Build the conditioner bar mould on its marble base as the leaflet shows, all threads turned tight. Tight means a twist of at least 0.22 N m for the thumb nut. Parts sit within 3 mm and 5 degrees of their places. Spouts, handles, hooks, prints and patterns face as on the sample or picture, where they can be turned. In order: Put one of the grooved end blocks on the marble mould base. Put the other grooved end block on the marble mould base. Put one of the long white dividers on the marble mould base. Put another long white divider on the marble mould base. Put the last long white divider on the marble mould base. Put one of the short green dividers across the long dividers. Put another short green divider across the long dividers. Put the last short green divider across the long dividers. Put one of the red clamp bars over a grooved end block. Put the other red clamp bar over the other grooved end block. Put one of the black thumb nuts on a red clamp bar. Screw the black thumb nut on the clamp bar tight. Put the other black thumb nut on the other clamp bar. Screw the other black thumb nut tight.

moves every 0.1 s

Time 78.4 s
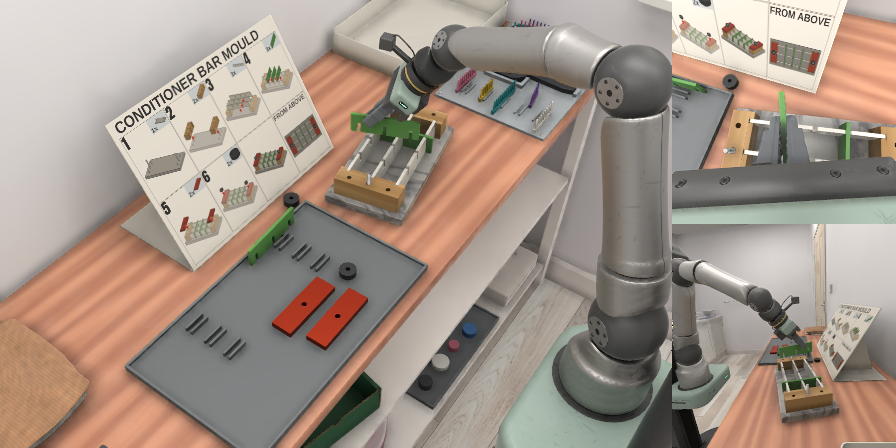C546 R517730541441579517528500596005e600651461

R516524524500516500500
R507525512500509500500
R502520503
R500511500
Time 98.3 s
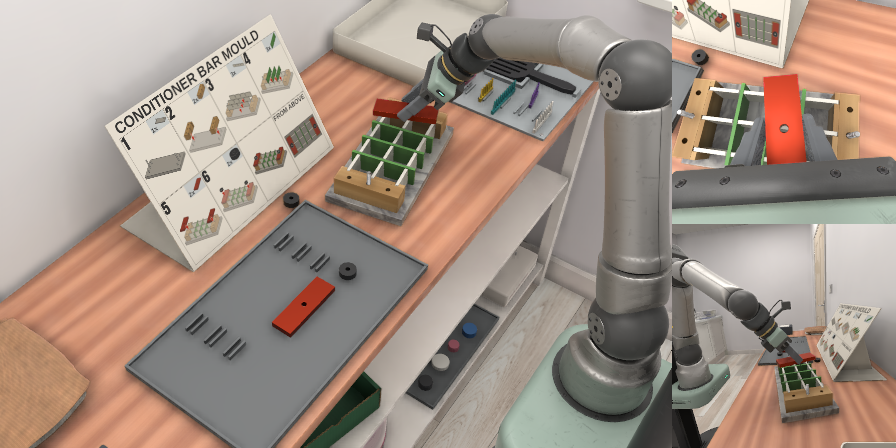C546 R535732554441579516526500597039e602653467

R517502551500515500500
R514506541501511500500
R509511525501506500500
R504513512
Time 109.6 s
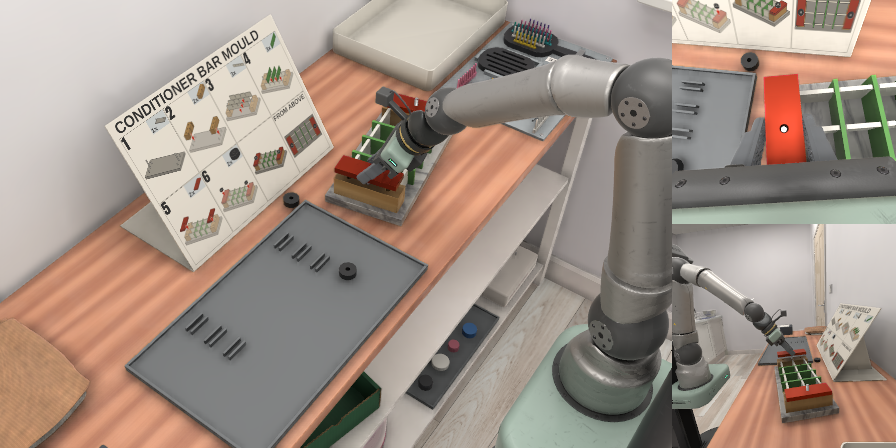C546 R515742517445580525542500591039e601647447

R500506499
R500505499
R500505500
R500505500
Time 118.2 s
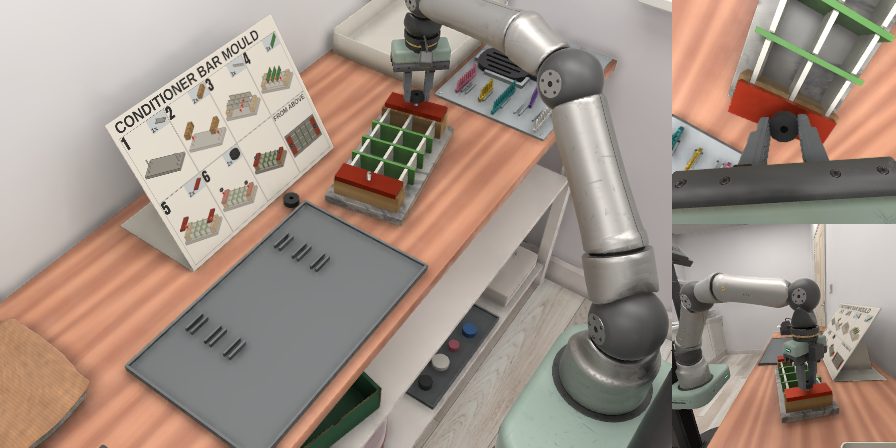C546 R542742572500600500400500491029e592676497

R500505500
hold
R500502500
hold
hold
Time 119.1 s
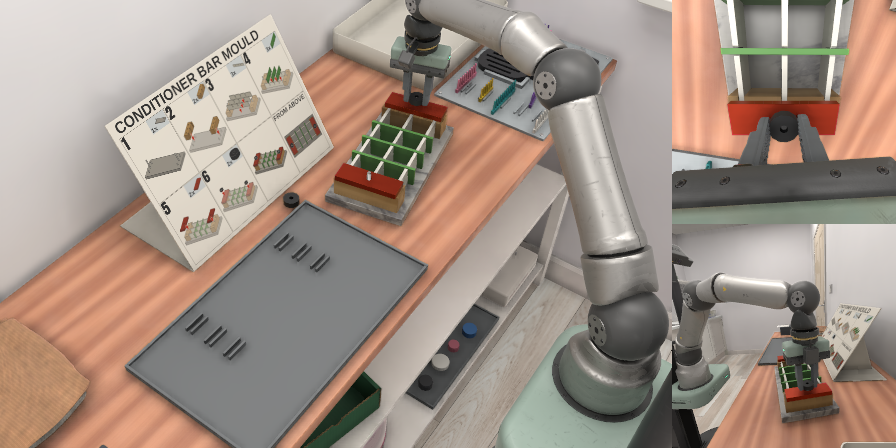C546 R542743572500600500410500543029e590675496

R500502500500554500500
R500502500500554500500
R500502500500554500500
R500502500500554500500
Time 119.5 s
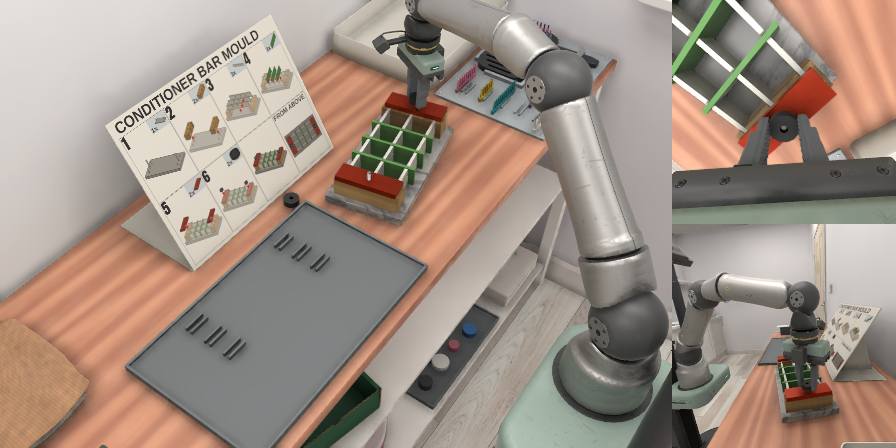C546 R542743572500600500469500595029e586675493

R500502500500554500500
R500502500500554500500
R500502500500554500500
R500502500499554500500
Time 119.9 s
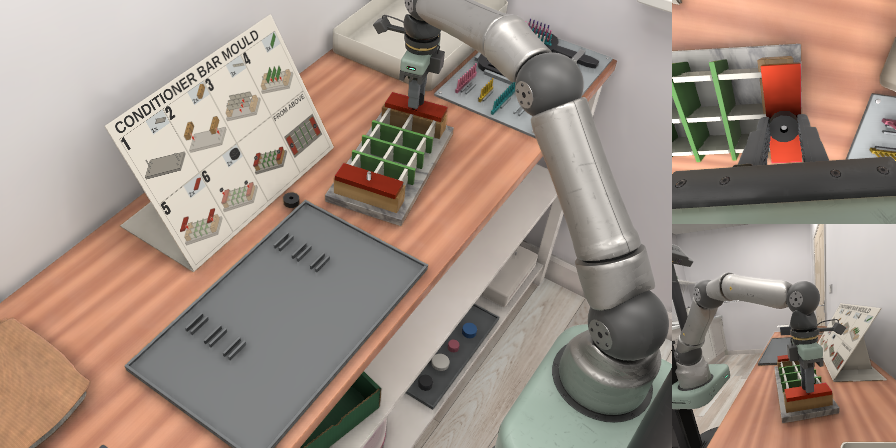C546 R542743572500600500548500588029e582674491

R500502500499554500500
R500502500500554500500
R500502499500554500500
R500501499500554500500
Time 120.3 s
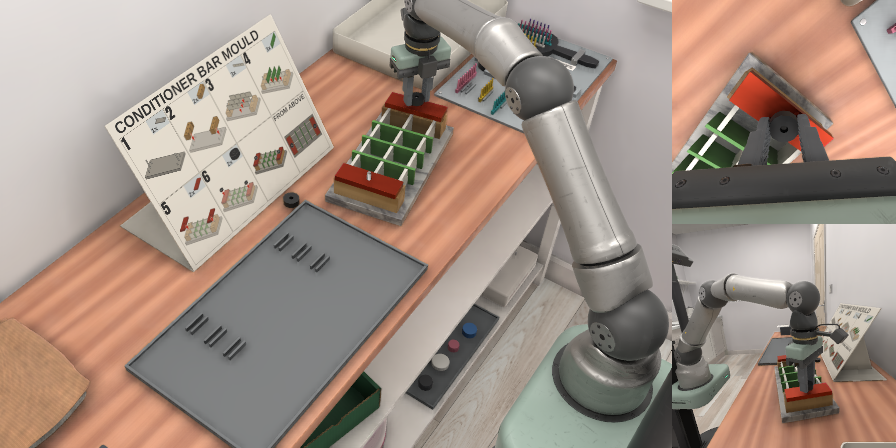C546 R542743572500600500597500525029e578675489

R500501499500554500500
R500501500500554500500
R500501500500554500500
R500501500500553500500
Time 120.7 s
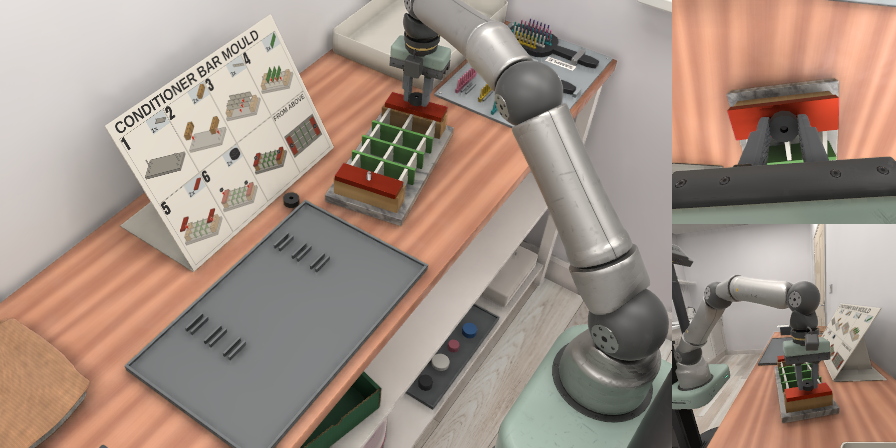C546 R542743572500600500584500446029e574676488

R500501499500553500500
R500501500500553500500
R500501500500553500500
R500501500500553500500
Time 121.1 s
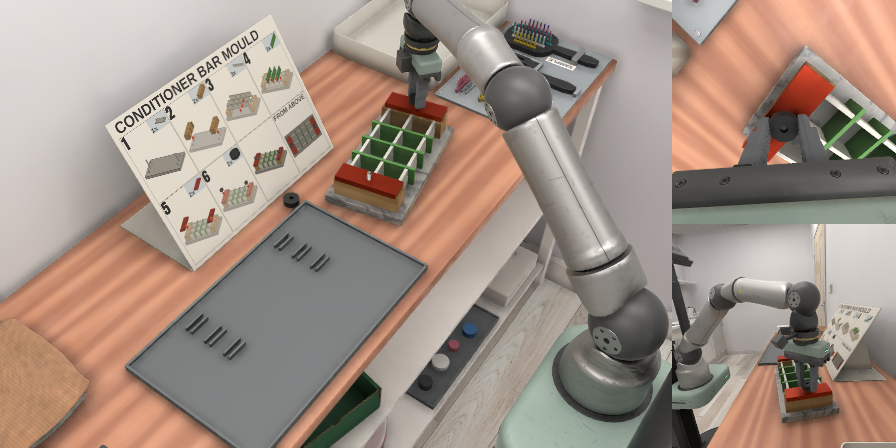C546 R542743572500600500519500402029e569677486

R500501500500553500500
R500501500500553500500
R500501500500553500500
R500501500500550500500
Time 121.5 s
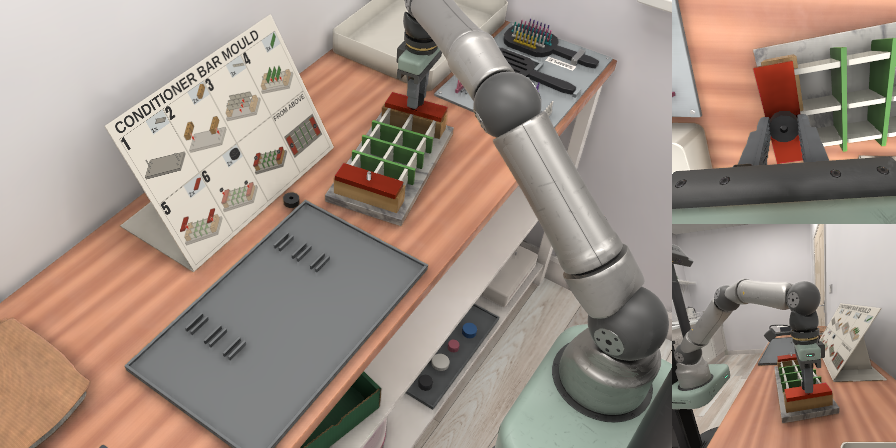C546 R542743572500600500451500413029e565679485

R500501500500531500500
hold
R500501500500501500500
hold
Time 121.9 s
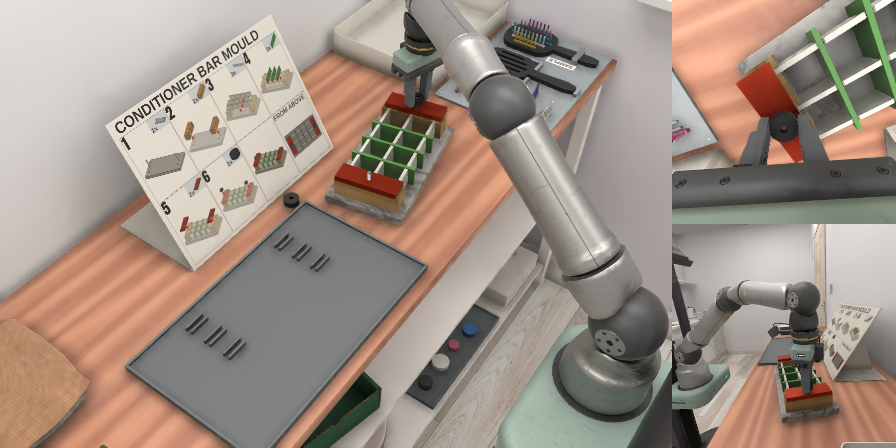C546 R542743572500600500422500437029e564680485

R500501500500500500513
hold
hold
hold
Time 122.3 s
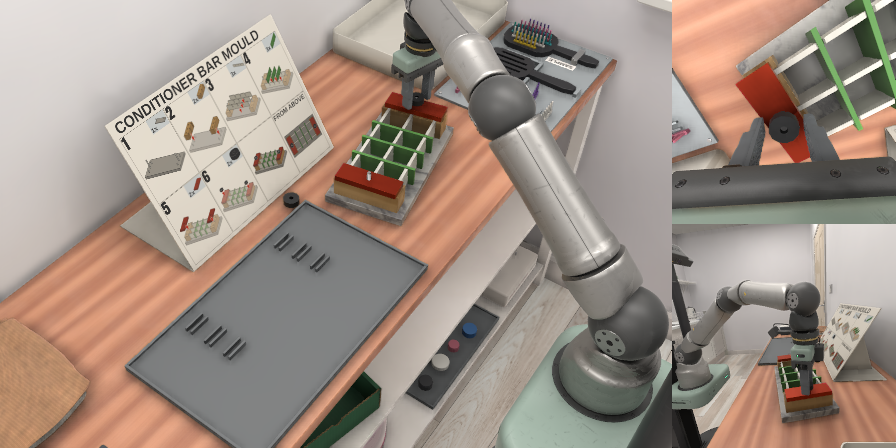C546 R542744572500600500422500438042e564680485

R500500500500496500500
R500500500500478500500
R500500500500459500500
R500499500501451500500
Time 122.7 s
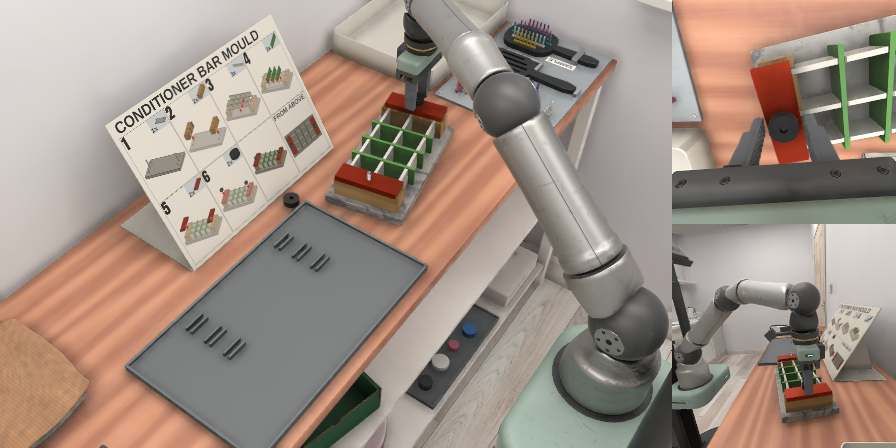C546 R542744572500600500454500411042e566679485

R500500500500450500500
R500500500500449500500
R500500500500449500500
R500500500500449500500
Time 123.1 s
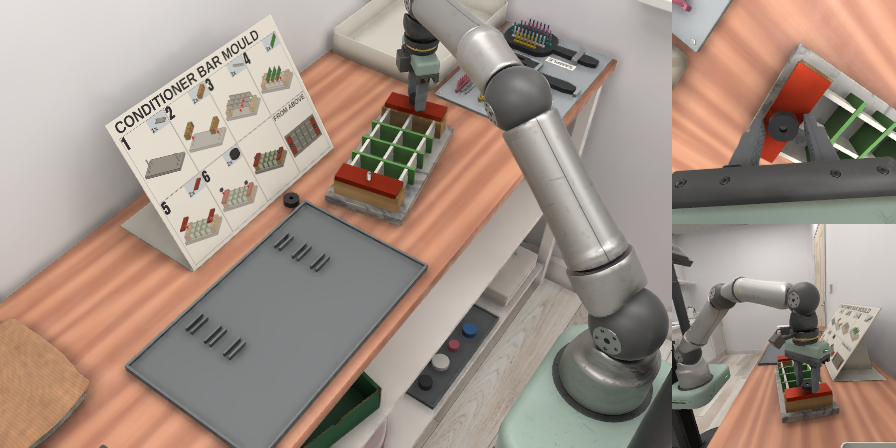C546 R542744572500600500530500405042e570677486

R500501500500449500500
R500500500500449500500
R500499500500449500500
R500500500500449500500
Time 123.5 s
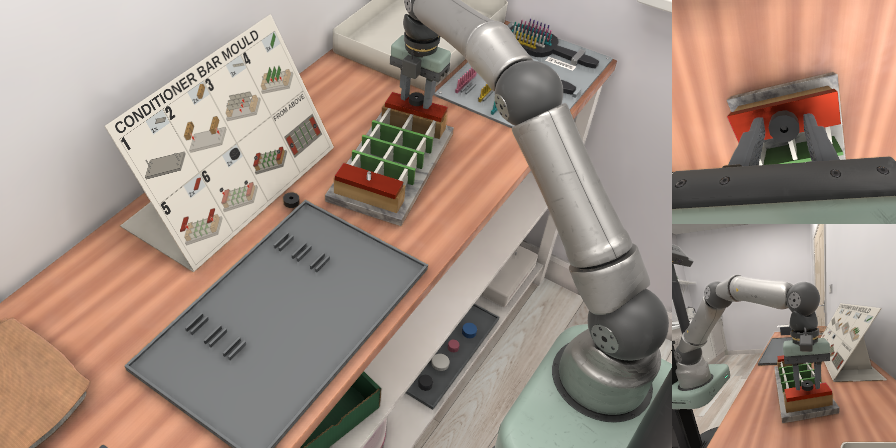C546 R542744572500600500589500454042e574675488

R500500500500449500500
R500500500500449500500
R500500500500449500500
R500500500500450500500
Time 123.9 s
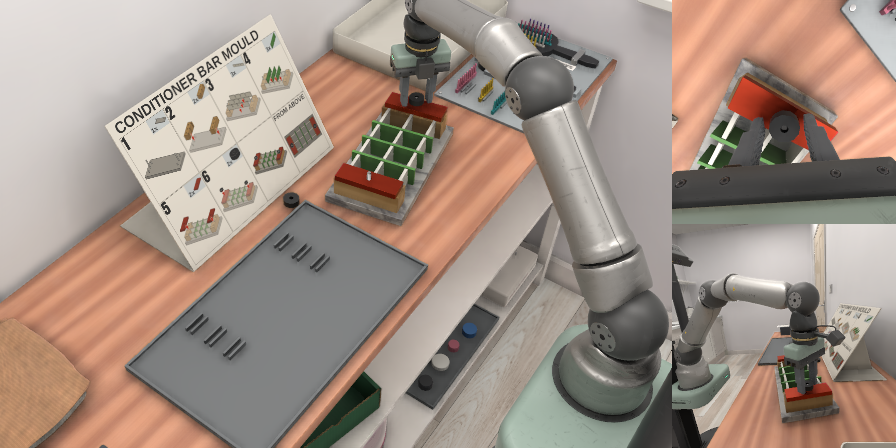C546 R542744572500600500596500530042e578675489

R500500500500450499500
R500500500500449499500
R500500500500449500500
R501500500500449500500
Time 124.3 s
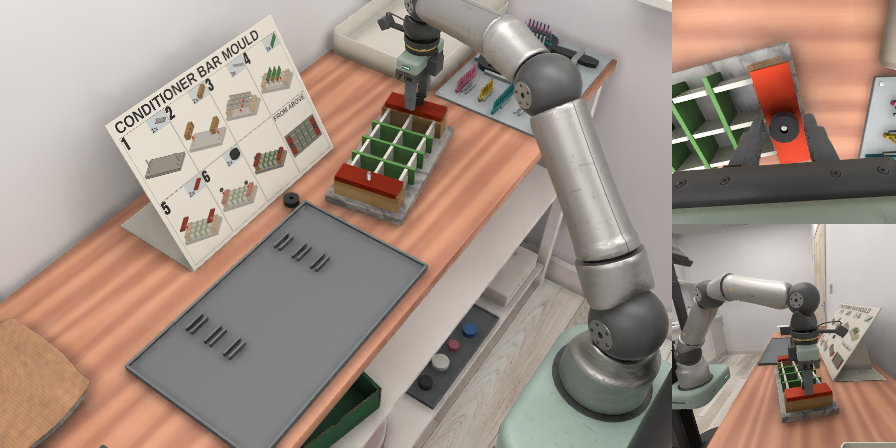C546 R542744572500600500547500588042e582675491

R500500500500449500500
R500500500500450500500
R500500500500450500500
R500500500500449500500
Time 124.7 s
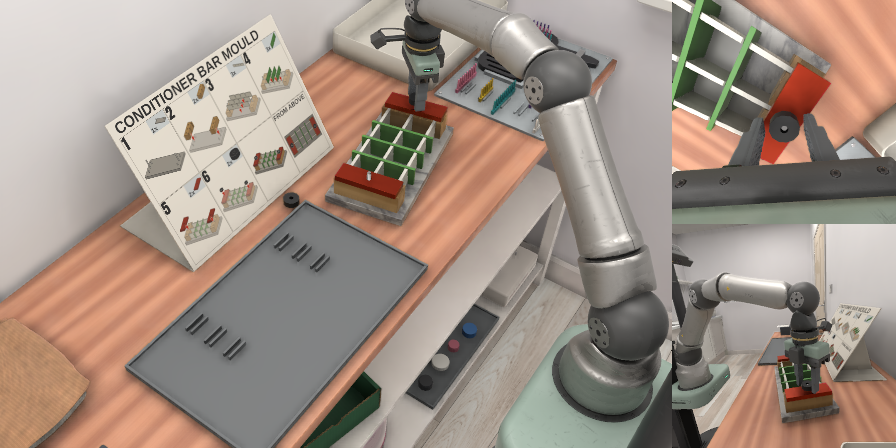C546 R542744572500600500472500596042e586675493

R500500500500452500500
R500500500500470500500
hold
hold
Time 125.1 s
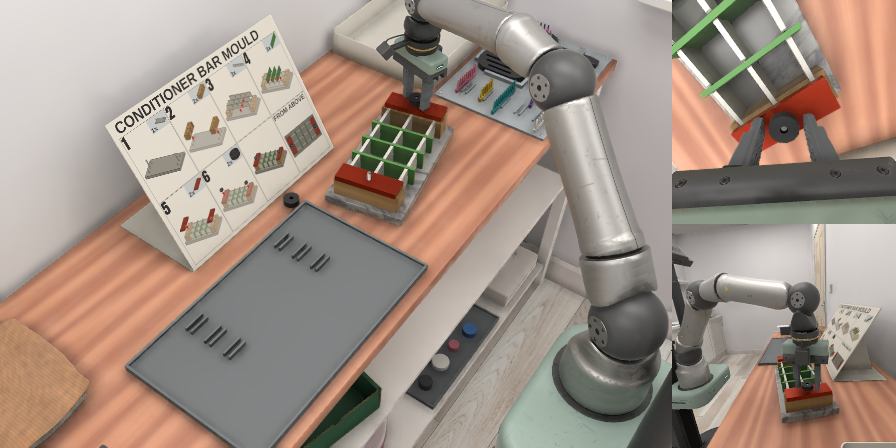C546 R542744572500600500439500580042e588675495

hold
R500500500500500500460
R500500500500500500460
R500500500500500500467
hold
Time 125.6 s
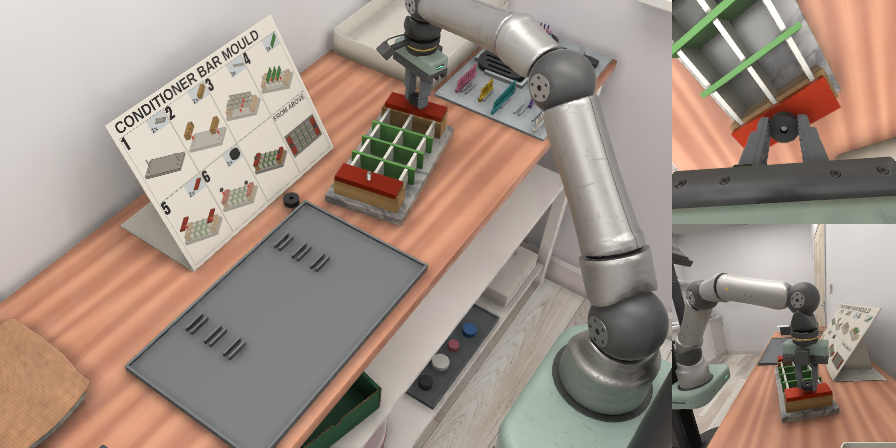C546 R542744572500600500439500580029e588675495

R500500500500512500500
R500500500500533500500
R500500500500547500500
R500500500500552500500
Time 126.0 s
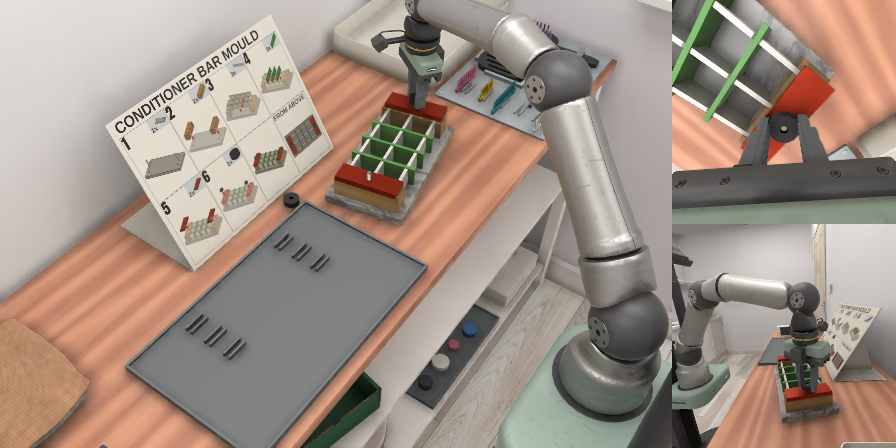C546 R542744572500600500478500598029e586675493

R500500500500552500500
R500500500500551500500
R500500500500552500500
R500500500500552500500
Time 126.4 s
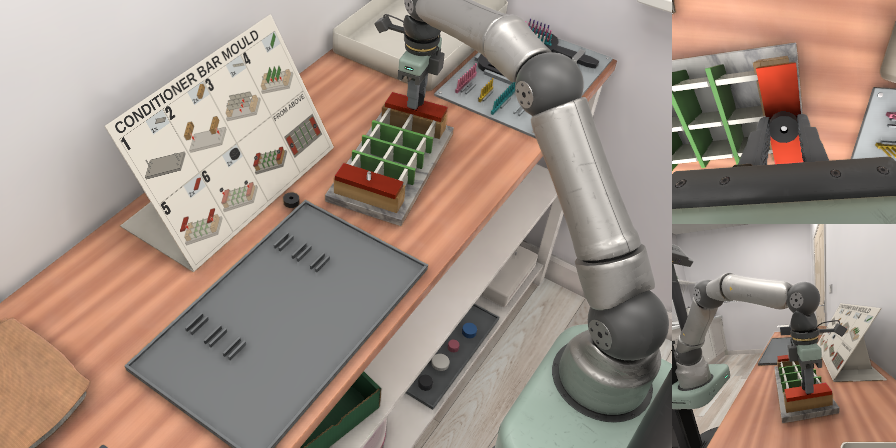C546 R542744572500600500555500584029e582675491

R500500499500551500500
R500500499500552500500
R500500499500552500500
R500500499500551500500
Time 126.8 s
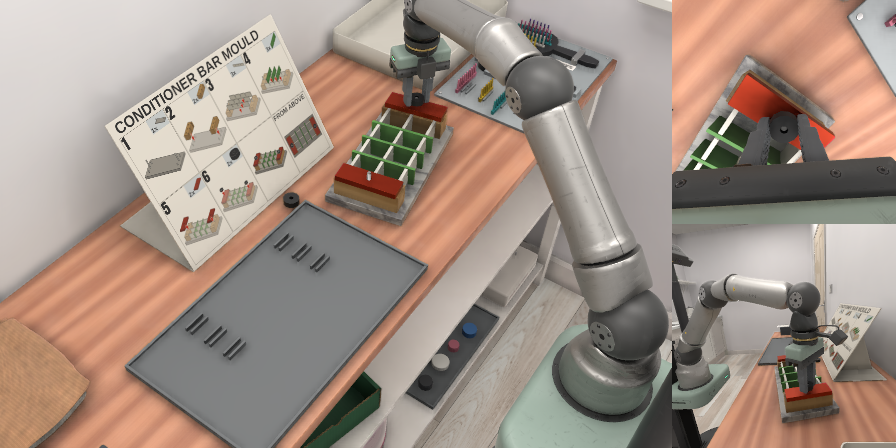C546 R542744572500600500596500530029e578675490

R500500499500552500500
R500500499500552500500
R500500499500552500500
R500500499500552500500
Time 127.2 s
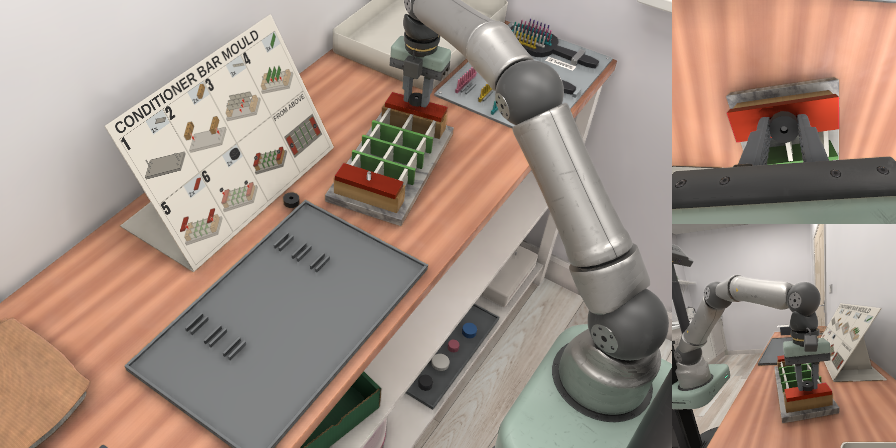C546 R542744572500600500583500444029e574676488

R500500499500551500500
R500500499500551500500
R500500499500552500500
R499500500500552500500
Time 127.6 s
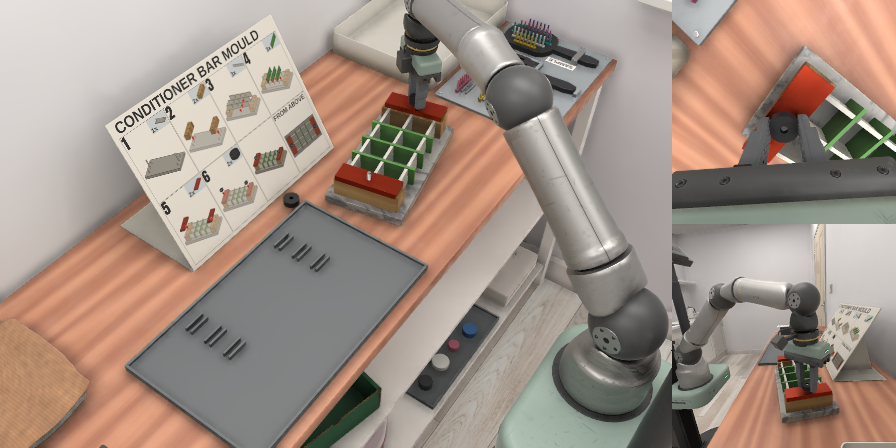C546 R543744572500600500519500402029e570677487

R499500500500552500500
R499500500500552500500
R499500500500551500500
R500500500500552500500
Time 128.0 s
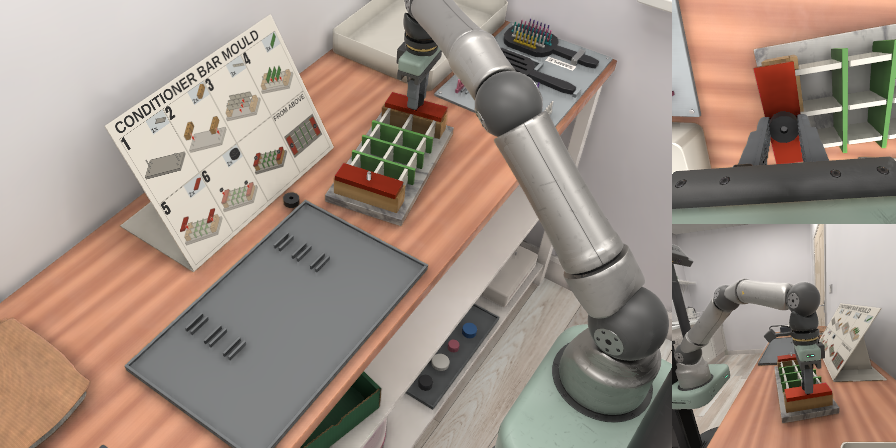C546 R543744572500600500443500418029e566679485

R500500500500540500500
R500500500500519500500
hold
hold
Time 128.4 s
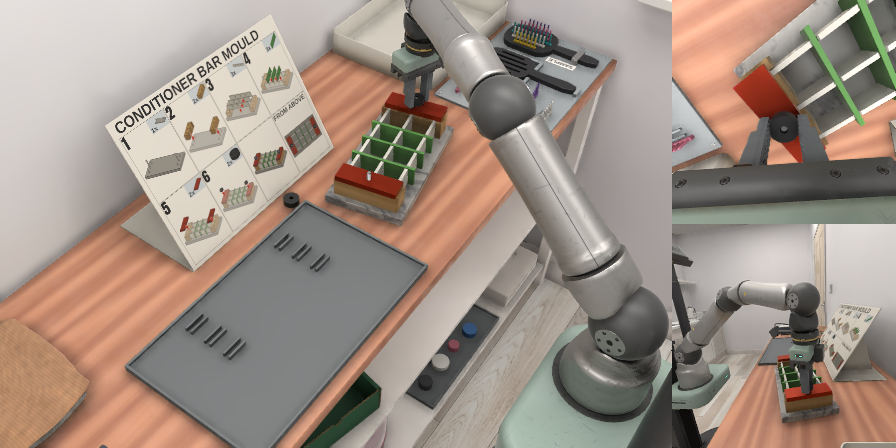C546 R542744572500600500417500444029e564680485

R500500500500500500513
hold
hold
hold
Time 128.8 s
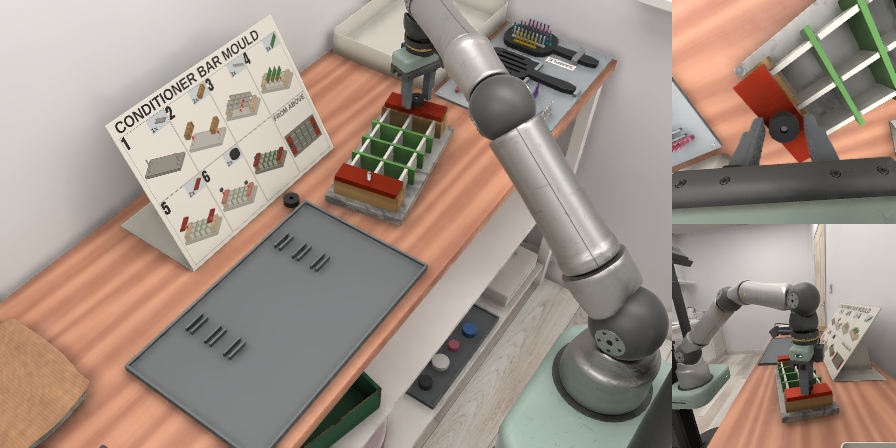C546 R542744572500600500417500444042e564680485

R500500500500496500500
R500500500500478500500
R500500500500459500500
R500500500500451500500
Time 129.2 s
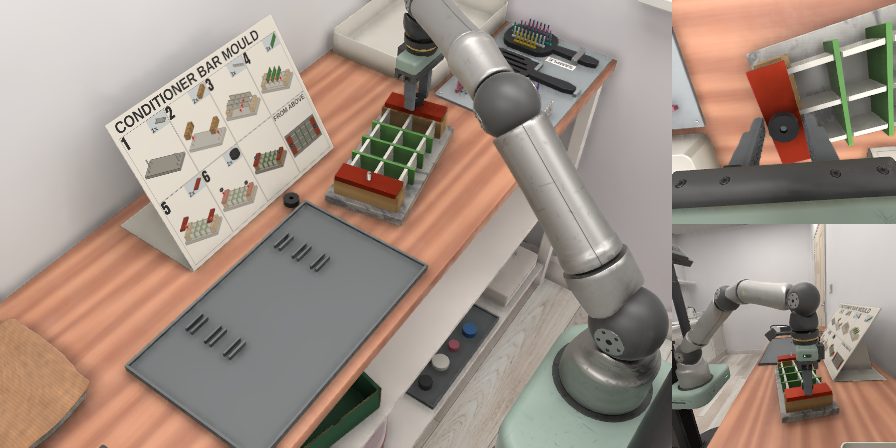C546 R542744572500600500448500415042e566679485

R500500500500450500500
R500500500500450500500
R500500500500450500500
R500500500500449500500
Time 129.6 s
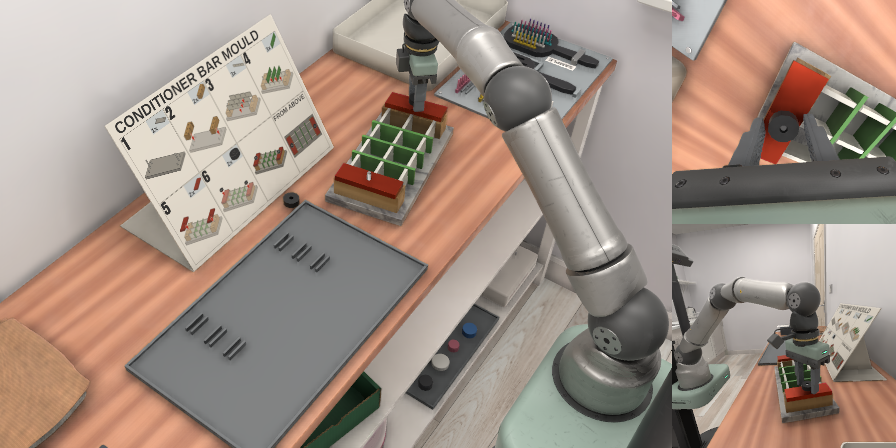C546 R542744572500600500522500402042e570677486

R500500500500449500500
R500500500500449500500
R500500500500450500500
R500500500500450500500
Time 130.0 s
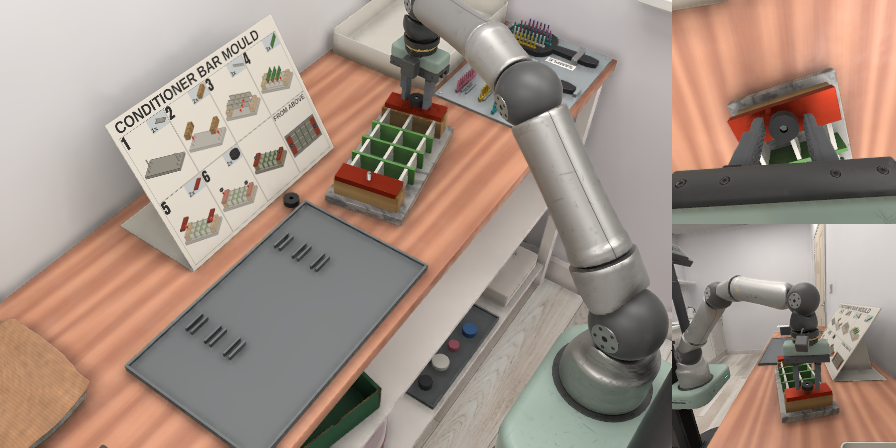C546 R542744572500600500584500446042e574676488

R500500500500449500500
R500500500500450500500
R500500500499450500500
R500500500499449500500
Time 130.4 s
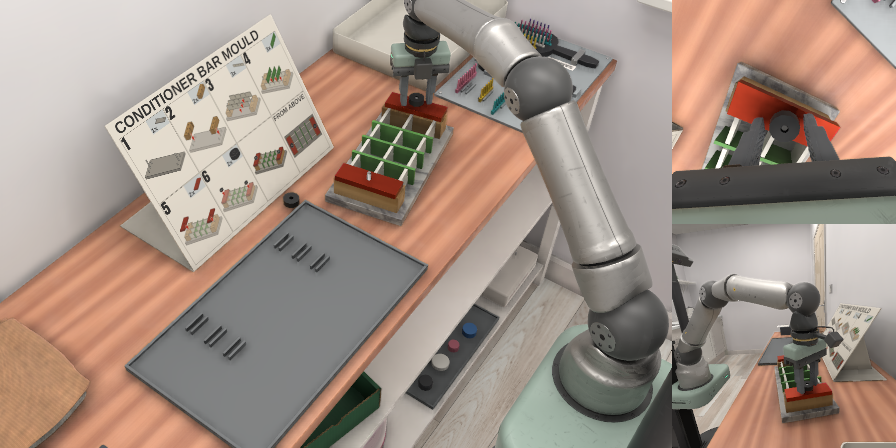C546 R542744572500600500598500520042e578675490

R500500500500450500500
R500500500501450500500
R500500500500450500500
R500500500500449500500
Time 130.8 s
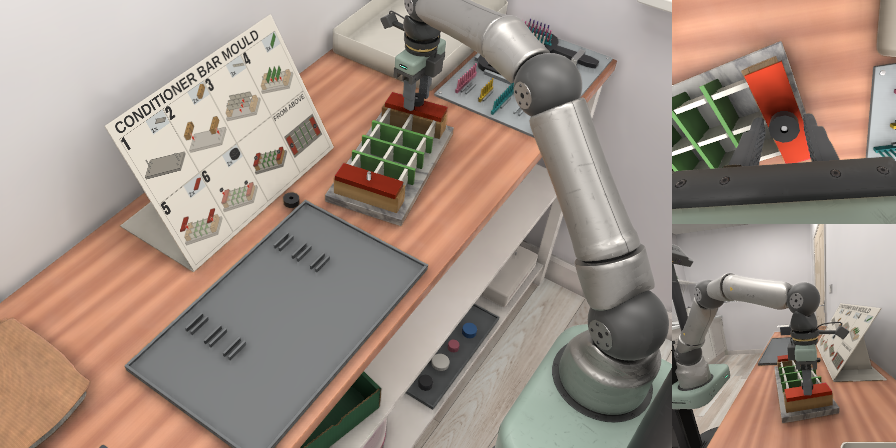C546 R542744572500600500564500577042e582675491

R500500500500449500500
R501499500500450500500
R500500500500450500500
R500500500500449500500
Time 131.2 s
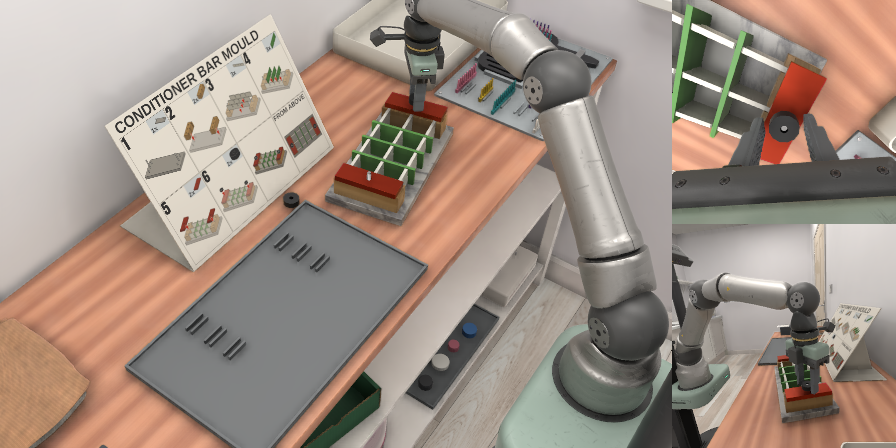C546 R542744572500600500482500598042e585675493

R500500500500453500500
R500500500500471500500
hold
R500500500500499500500
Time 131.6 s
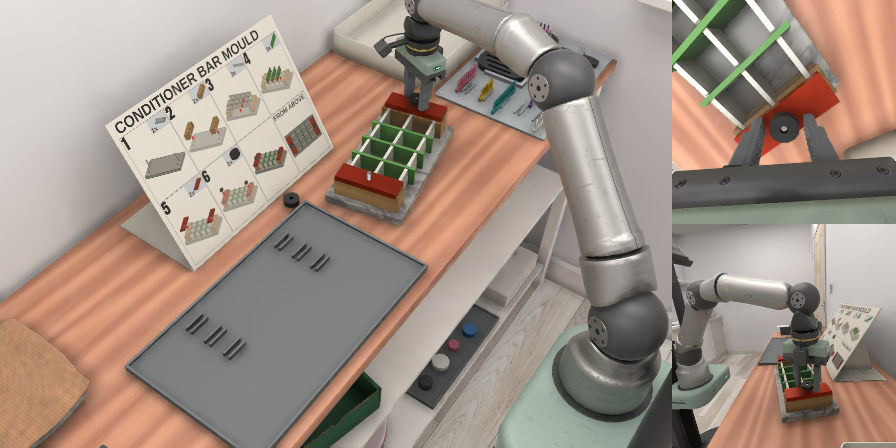C546 R542744572500600500449500586042e588675494

hold
R500500500500500500460
R500500500500500500460
R500500500500500500460
hold
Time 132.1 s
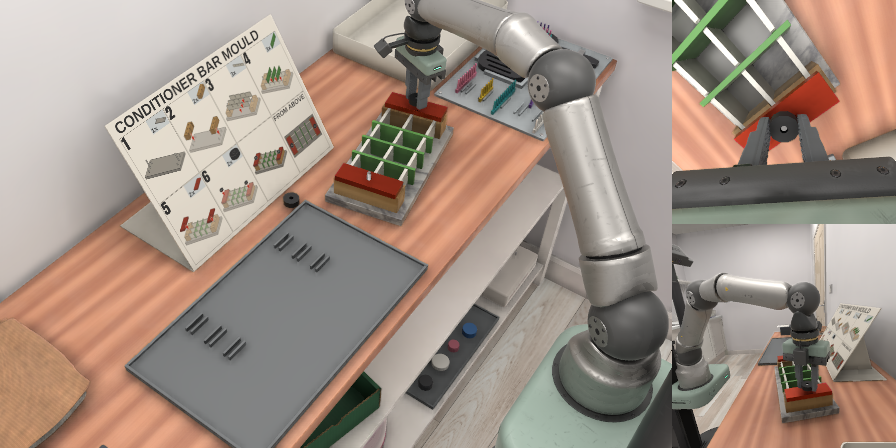C546 R542744572500600500449500586029e588675494

R500500500500504500500
R500500500500522500500
R500500500500541500500
R500500500500549500500
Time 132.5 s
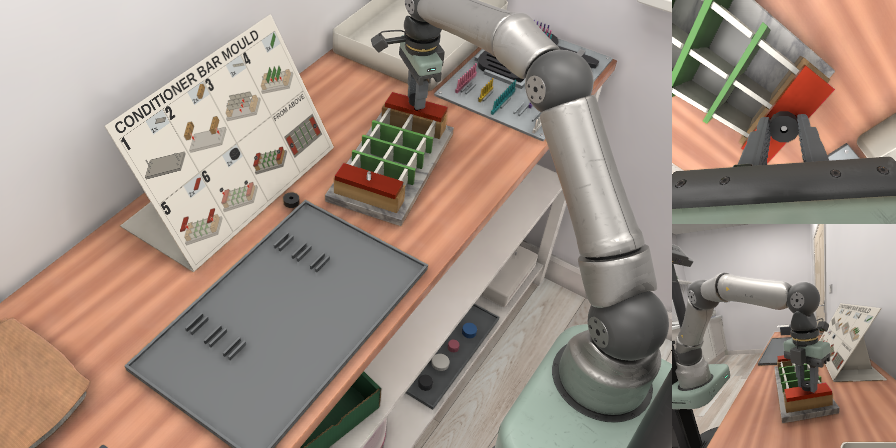C546 R542744572500600500479500598029e586675494

R500500500500550500500
R500500500500550500500
R500500500500550500500
R500500500500551500500
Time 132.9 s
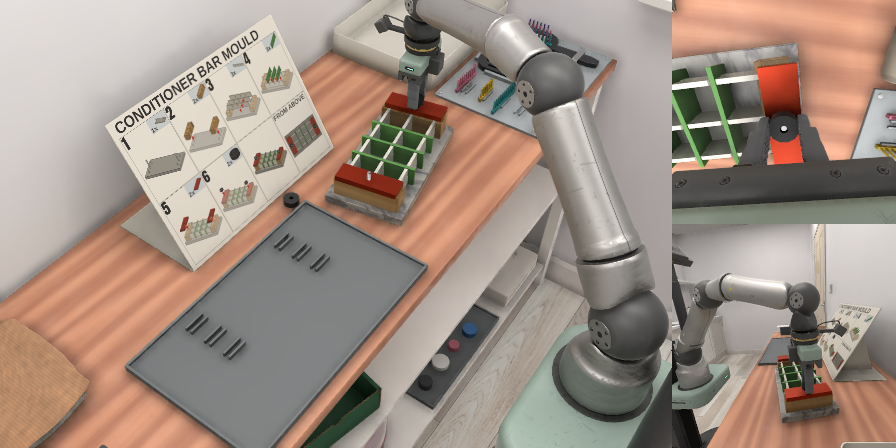C546 R542744572500600500553500585029e582675492

R500500500500551500500
R500500500500551500500
R500500499500550500500
R500501499500550500500
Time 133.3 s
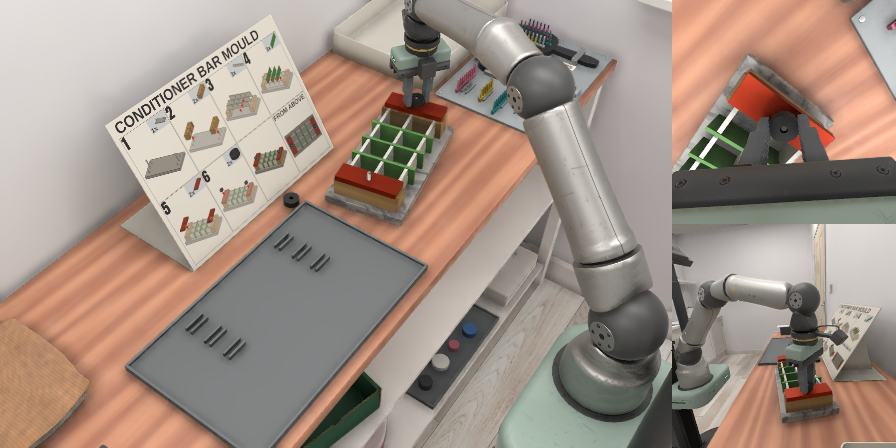C546 R542744572500600500597500523029e578675490

R500501499500550500500
R500500500500551500500
R500500499500551500500
R500500499500551500500
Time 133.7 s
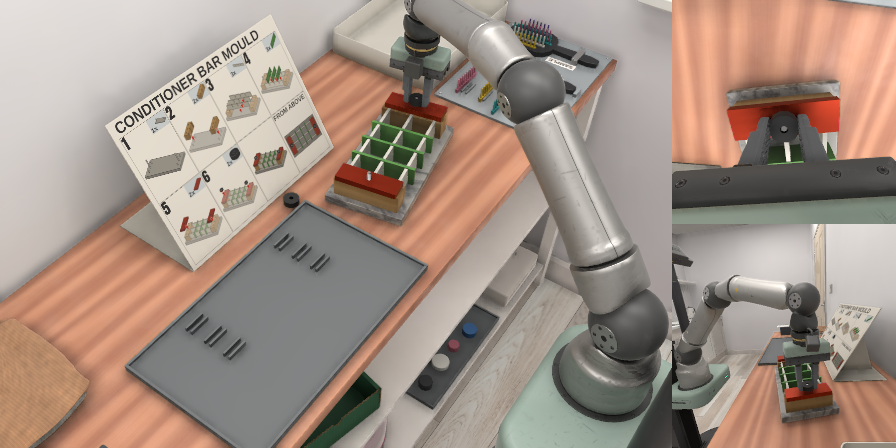C546 R542744572500600500586500448029e574676488

R500500499500550500500
R500501500500550500500
R500501500500550500500
R500501500500550500500
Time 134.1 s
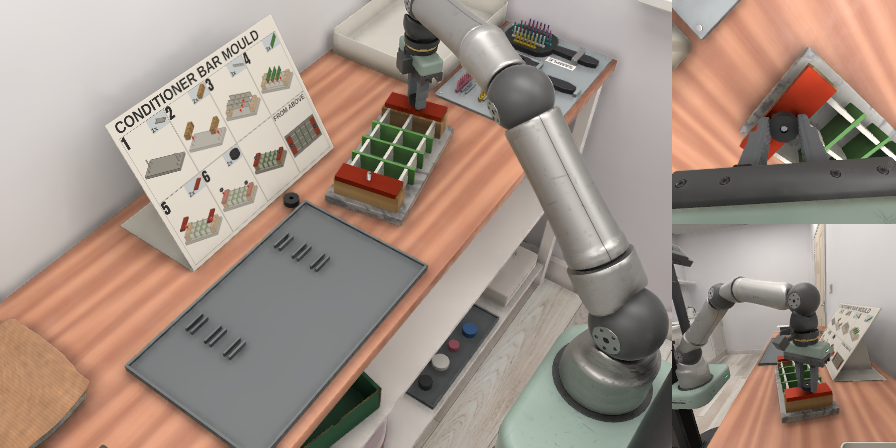C546 R543744572500600500526500403029e571677487

R499501500500550500500
R499501500500551500500e487505495
R500501500500551500500
R500501500500550500500
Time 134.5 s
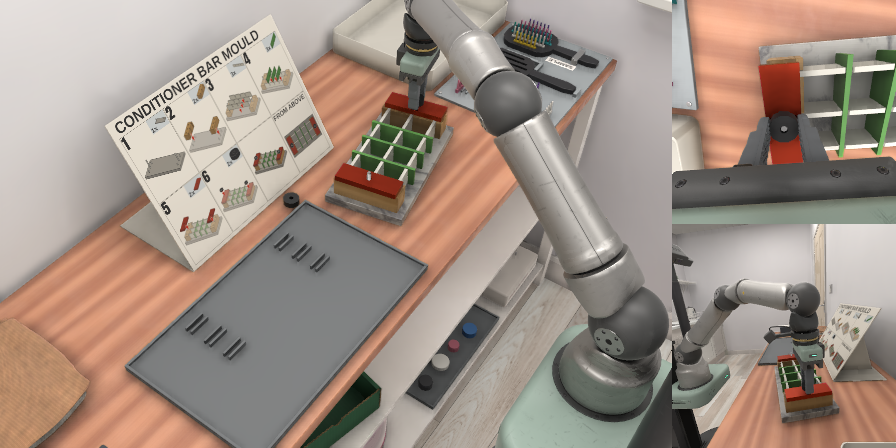C546 R542744572500600500451500413029e566679485

R500501500500547500500
R500500500500529500500
R500500500500510500500
hold
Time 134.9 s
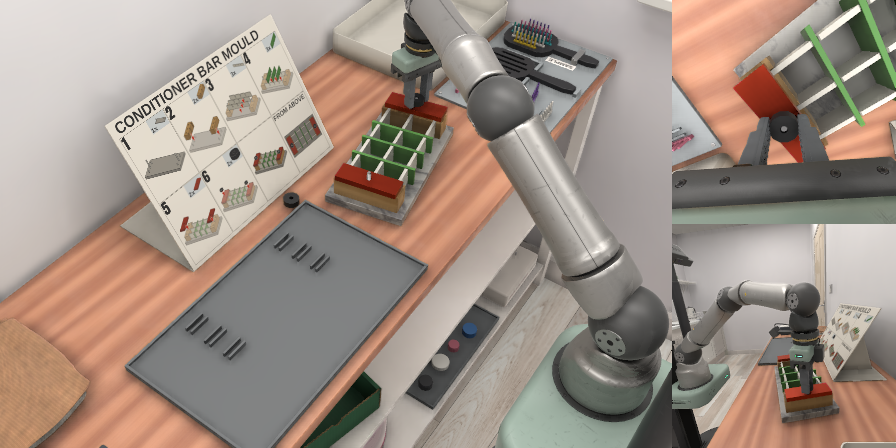C546 R542744572500600500418500443029e563680484

hold
R500500500500500500513
hold
hold
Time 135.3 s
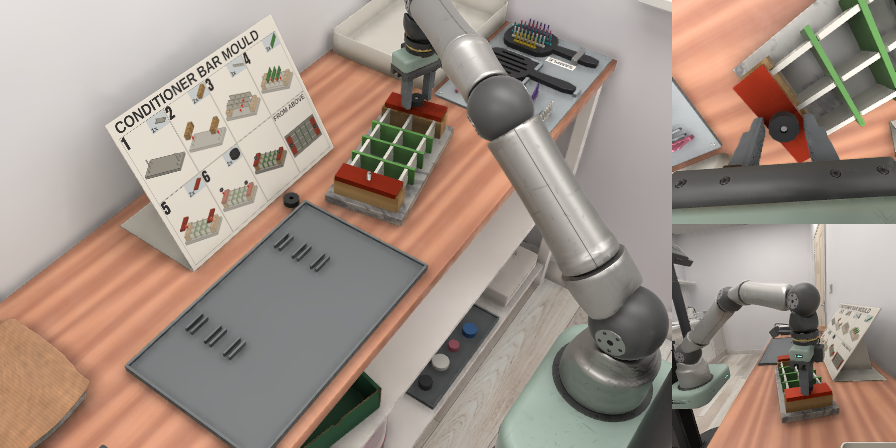C546 R542744572500600500418500443042e563680484

hold
R500500500500488500500
R500500500500468500500
R500500500500454500500
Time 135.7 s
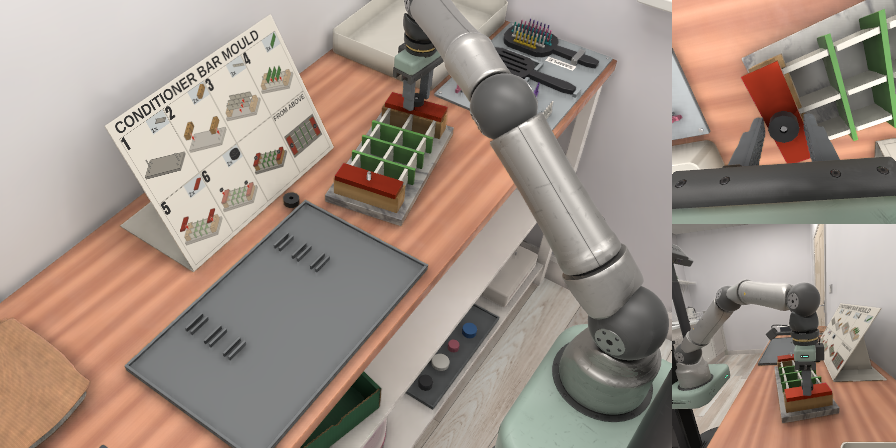C546 R542744572500600500432500426042e565679485

R500500500500450500500
R500500500500450500500
R500500500500450500500
R500500500500449500500
